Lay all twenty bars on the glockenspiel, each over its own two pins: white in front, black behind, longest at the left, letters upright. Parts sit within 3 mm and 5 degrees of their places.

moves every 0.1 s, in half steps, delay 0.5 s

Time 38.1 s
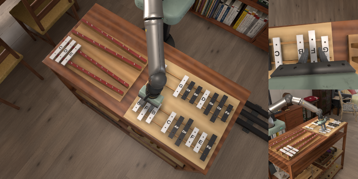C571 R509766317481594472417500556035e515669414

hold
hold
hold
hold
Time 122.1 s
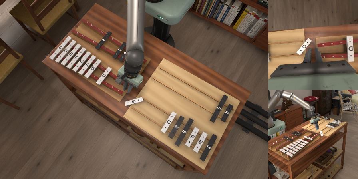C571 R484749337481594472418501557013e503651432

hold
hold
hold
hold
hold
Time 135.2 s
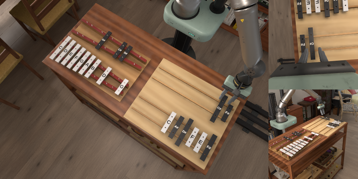C571 R604750321481594472417500556035e584643406

hold
R499508498
R495518494
R492530489
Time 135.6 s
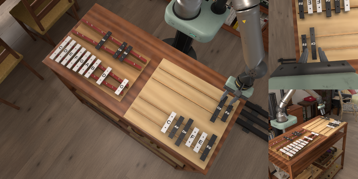C571 R604749321481594472417500556035e585643406

R490540485
R489548483
R489548483
R491540487
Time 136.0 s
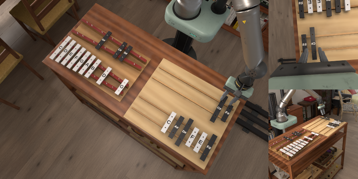C571 R604751321481594472417500556035e585644405

R493532490
R495520496
R498510496
hold
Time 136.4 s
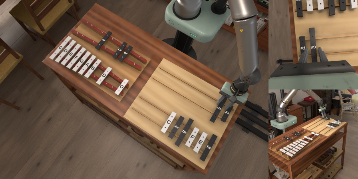C571 R602760317481594472417500556035e586648400

hold
R500500500500500500478
hold
hold
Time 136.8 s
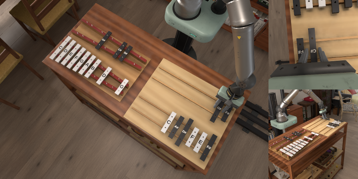C571 R601766316481594472417500556035e587652396

hold
hold
hold
hold
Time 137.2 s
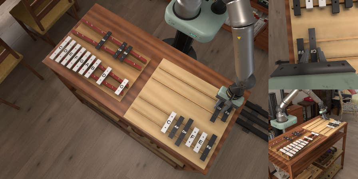C571 R601766315481594472417500556022e587652396

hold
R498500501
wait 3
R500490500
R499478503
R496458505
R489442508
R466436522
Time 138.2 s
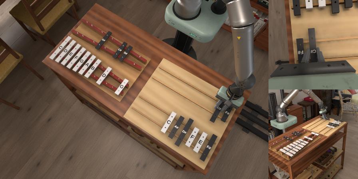C571 R601766315481594472417500556022e586652396

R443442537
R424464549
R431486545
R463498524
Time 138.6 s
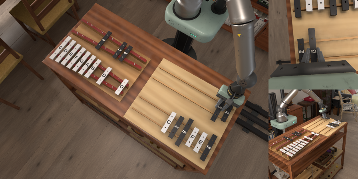C571 R600761316481594472417500556023e585650398

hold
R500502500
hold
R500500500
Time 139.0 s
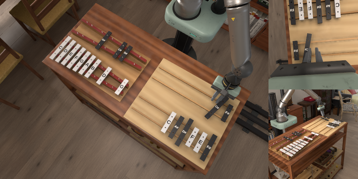C571 R589749323481594471417500556013e578640409

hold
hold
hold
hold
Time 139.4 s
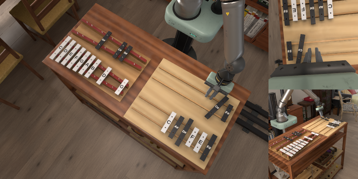C571 R584749326481594472417500556013e576638411

R508500498500500500522
R520498494500504500500
R534498491500512500500
R547500487500520500500
R554504483500528500500
R553510481500530500500
R544520481499520498500
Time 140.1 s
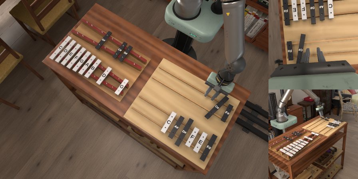C571 R585749326481594472417500556035e577638411

R529526482499510498500
R512522489500506500500
R504516495
R501510497
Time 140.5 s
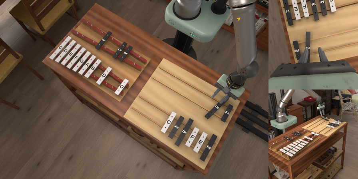C571 R596749323476594476428500570035e583641407

R499506498
hold
hold
R496508497
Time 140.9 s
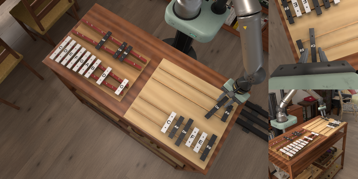C571 R601754320475594478434500575035e588647402

R495518496
R491530491498498501500
R488538490
R489538492
R492530493
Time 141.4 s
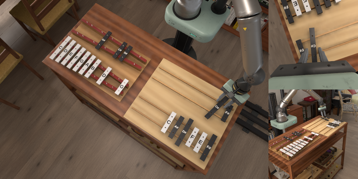C571 R601755320475594478434500575035e589648401

R495520494
R498510496
hold
hold
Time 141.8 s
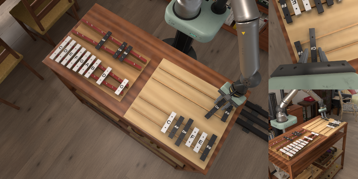C571 R599761318474594477433500575035e589651398

R500500500500500500478
hold
hold
hold
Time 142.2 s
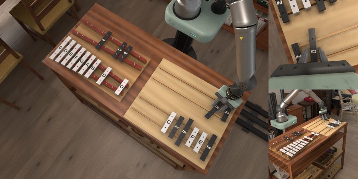C571 R598766317474594477433500575035e590653396

hold
hold
hold
hold
